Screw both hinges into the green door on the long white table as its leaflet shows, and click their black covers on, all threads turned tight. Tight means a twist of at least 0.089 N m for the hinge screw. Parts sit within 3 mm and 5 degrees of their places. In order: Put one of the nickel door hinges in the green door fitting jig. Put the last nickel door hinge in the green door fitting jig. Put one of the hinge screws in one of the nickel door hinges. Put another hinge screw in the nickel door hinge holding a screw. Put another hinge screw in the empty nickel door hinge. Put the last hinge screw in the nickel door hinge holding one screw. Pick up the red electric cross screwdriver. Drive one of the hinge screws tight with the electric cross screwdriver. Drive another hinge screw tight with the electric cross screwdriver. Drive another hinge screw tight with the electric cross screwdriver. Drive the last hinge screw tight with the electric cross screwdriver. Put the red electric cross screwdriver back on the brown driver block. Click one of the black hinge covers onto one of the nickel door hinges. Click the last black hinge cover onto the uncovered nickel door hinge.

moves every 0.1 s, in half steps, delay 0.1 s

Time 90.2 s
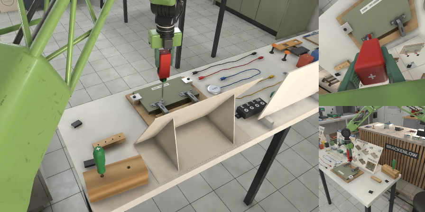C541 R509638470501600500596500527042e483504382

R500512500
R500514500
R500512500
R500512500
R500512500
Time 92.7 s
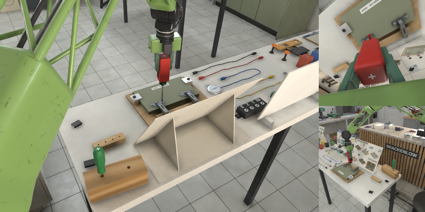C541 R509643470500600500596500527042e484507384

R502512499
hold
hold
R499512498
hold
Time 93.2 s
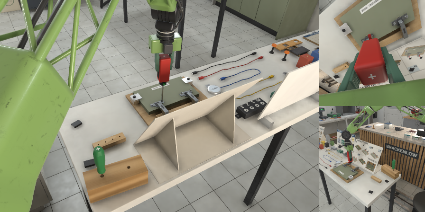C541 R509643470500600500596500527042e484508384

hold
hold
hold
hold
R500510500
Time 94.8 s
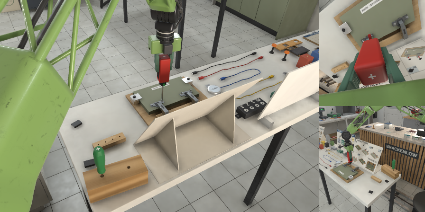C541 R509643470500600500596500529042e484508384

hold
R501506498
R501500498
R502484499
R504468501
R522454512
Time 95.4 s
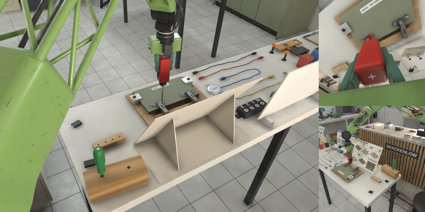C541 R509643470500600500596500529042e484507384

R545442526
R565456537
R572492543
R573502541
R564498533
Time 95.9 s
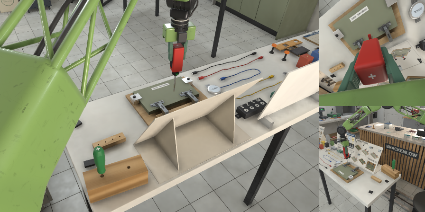C541 R523635479500600499596500527042e490512384

R540508521
R516520510
R503512503
hold
hold
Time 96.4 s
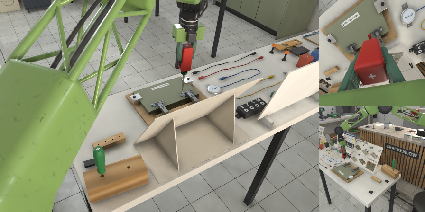C541 R531638483501600500596500527042e495522386

hold
R498504501
R498510501
R500514500
R500514500
R500512500
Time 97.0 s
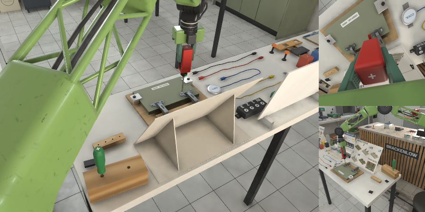C541 R530640483501600500596500527042e496523387

R500510500
R499512498
hold
R500512500
hold
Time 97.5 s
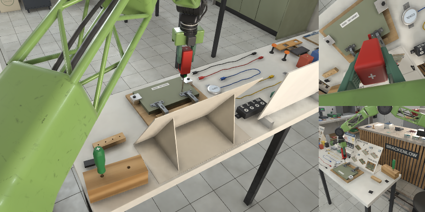C541 R530641483501600500596499527042e496524387

R500514500
hold
hold
hold
hold
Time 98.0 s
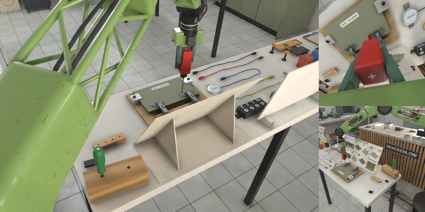C541 R530642483500600500596500527042e496525387

R500514500
hold
hold
hold
hold
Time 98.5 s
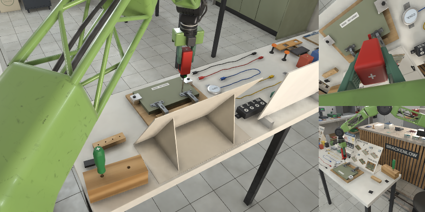C541 R530642483500600500596500527042e496525387

R499512498
hold
R500512500
R500512500
hold
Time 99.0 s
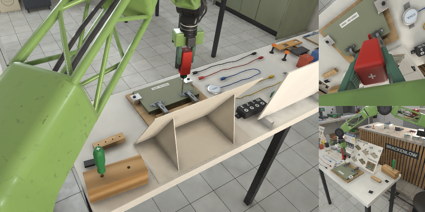C541 R530642483501600500596499527042e496525387

R500512500
R500512500
hold
R499512498
hold
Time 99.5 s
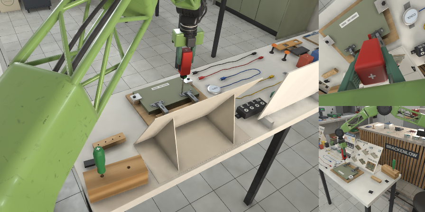C541 R530643483501600500596499527042e496525388

R500512500
R500512500
hold
hold
hold
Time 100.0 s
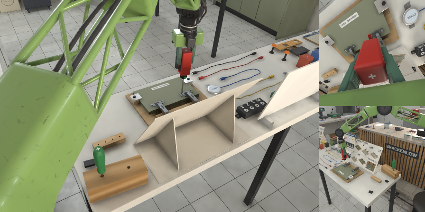C541 R530643483501600500596499527042e496525388

hold
hold
hold
hold
hold
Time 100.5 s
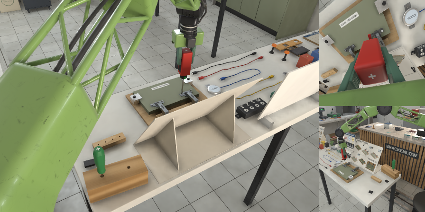C541 R530643483501600500596499528042e496525388

hold
hold
R500506500
R500500500
R500488500
R504472501
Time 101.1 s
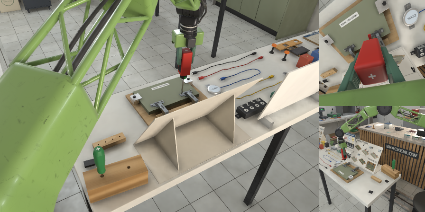C541 R530643483501600500596500529042e496525388

R519452509
R537432520
R552442526
R545496526
R529526519
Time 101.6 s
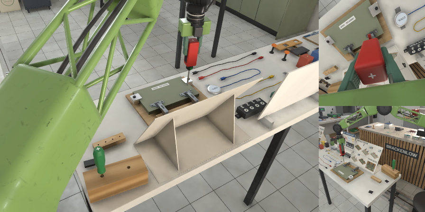C541 R537633487501600500596499527042e499527387

R510518505
R500506500
hold
hold
hold
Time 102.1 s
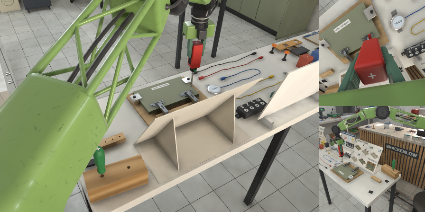C541 R541638490501600500596500527042e501534389

R500498500
hold
hold
R500498500
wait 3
R500504500
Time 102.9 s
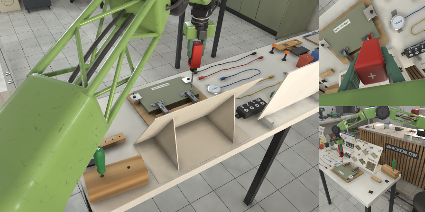C541 R541638490501600500596500527042e501534389

R500512500
R500514500
R499512498
R499512498
R500512500
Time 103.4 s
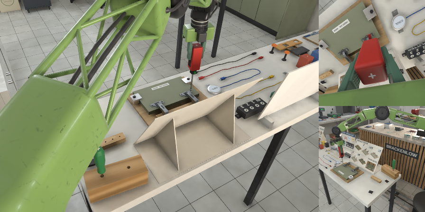C541 R541641489501600500596500527042e501536389

R500512500
hold
R500512500
R500512500
hold
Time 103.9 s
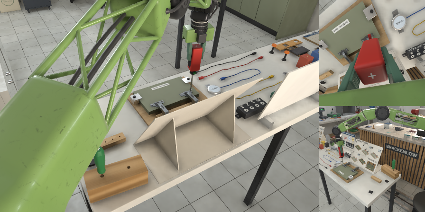C541 R541641489500600500596500527042e501537389

hold
R500512500
hold
R500512500
hold
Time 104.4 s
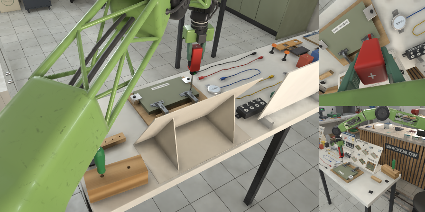C541 R541642490500600500596500527042e501537389

R500512500
hold
R500512500
hold
R500512500
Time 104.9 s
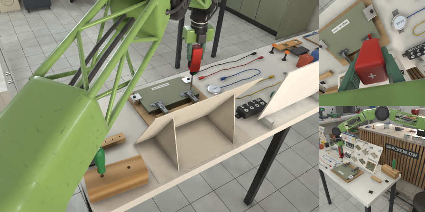C541 R541642490500600500596500527042e501537389

R500514500
hold
hold
hold
hold
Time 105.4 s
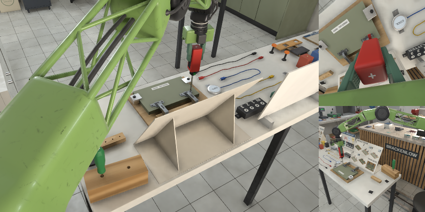C541 R541642490501600500596500527042e501537390

R499512498
hold
R500512500
R500514500
hold
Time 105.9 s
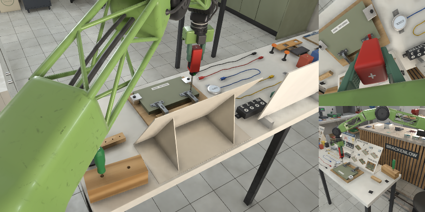C541 R541643489501600500596500527042e501537390

hold
hold
hold
hold
hold
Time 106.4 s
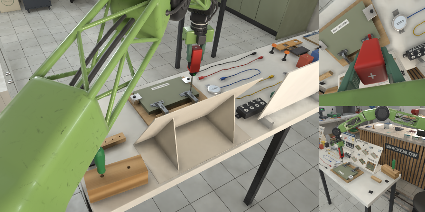C541 R541643489501600500596499527042e501537390

hold
hold
hold
hold
hold
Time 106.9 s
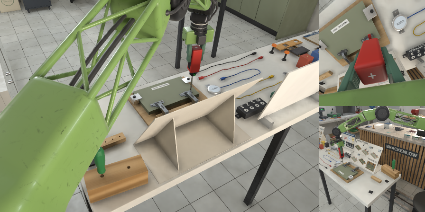C541 R541643489501600500596500528042e501537390

hold
hold
hold
R500510500500504500500
R500508500
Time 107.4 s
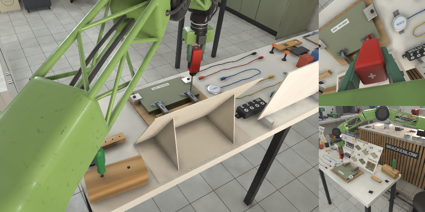C541 R541643489501600500596500529042e501538390

R500502500
R499488496
R493460490
R479436473498502501500
R457414448496500501500
R442424432
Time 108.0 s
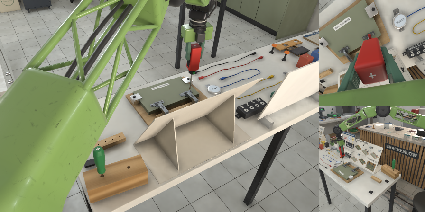C541 R538636486501600500596499528042e500529387

R438464427498498501500
R435472422498496501500
R431470416498496501500
R431476418498496501500
R431482418498496501500
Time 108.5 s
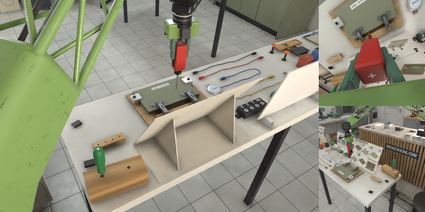C541 R520626464501600500595499531042e490498377

R431482416498496501500
R431484416500496500500
R433488418500496500500
R435488415498496501500
R436490413498494501500
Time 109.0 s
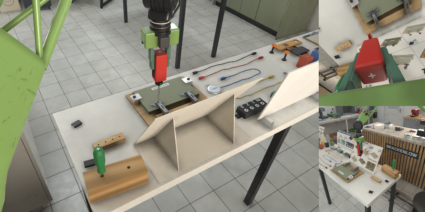C541 R502623441501600500594499534042e480478366

R438492412
R444494410498496501500
R447496407498496501500
R453502406499496502500
R460504401
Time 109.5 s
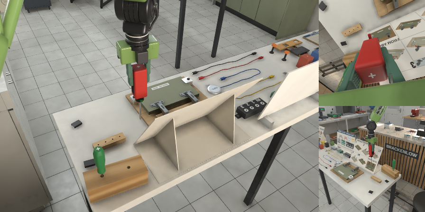C541 R487622416501600500592499538042e471463355

R470510400498498501500
R482518399498498501500
R493524400
R498524402500498500500
R497522415
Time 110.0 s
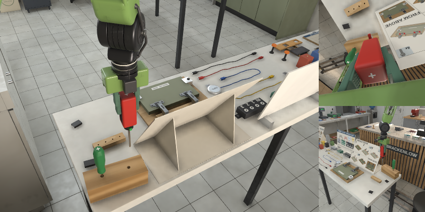C541 R482627389501600500592500540042e470456348

R498520444
R501514470
R500506487
hold
hold
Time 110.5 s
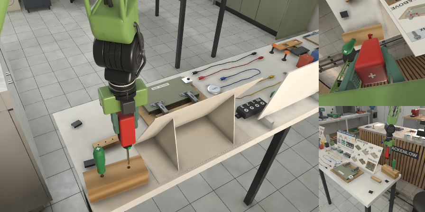C541 R482631378501600500591499541042e473456348

hold
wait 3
R500496500
hold
hold
hold
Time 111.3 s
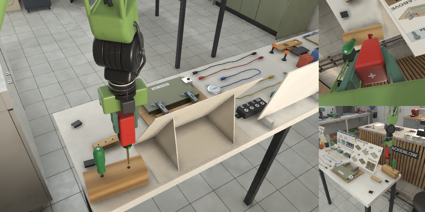C541 R482631378501600500591499541042e473456347

R500512500
R502526499498500501500
R502538499
R500544500
R498546501
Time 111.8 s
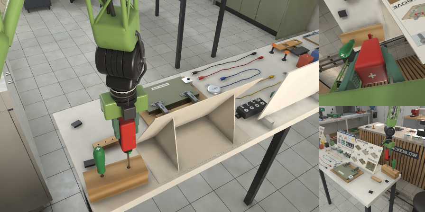C541 R482637378500600499591500541042e474460352

R500544500
R499540498
R499534498
R500522500
R500512500
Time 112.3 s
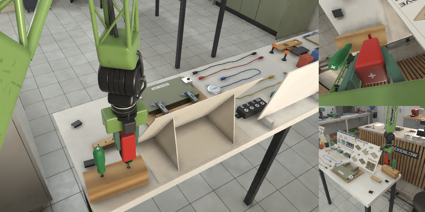C541 R482649378500600499591500541042e477471361

hold
hold
hold
hold
R500500500500500500522
hold
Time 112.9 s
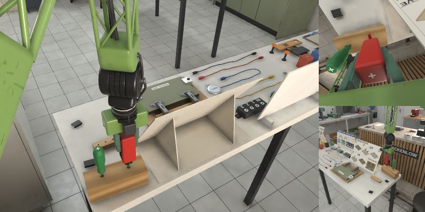C541 R482650378500600499591500541042e477472362

hold
hold
hold
hold
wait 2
R500496500
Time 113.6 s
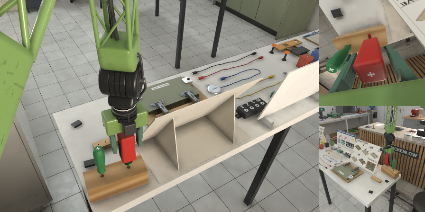C541 R482650378500600499591500541064e477472362

R500492500
R500484500
R500476500
R500472500
R500470500
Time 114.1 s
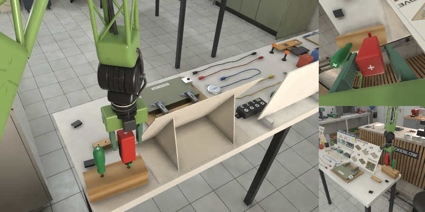C541 R482646378500600499591500541064e476469360

R500460500
R499450502500498500500
R491436511501482496500
R482432522502464491500
R470444532502452487500
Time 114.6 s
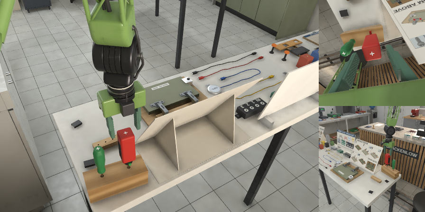C541 R480632379503600500587498549064e472459351

R465462538502446485470
R459486537497442484500
R457502530495442483500
R457518523492442481500
R460530518490442482500
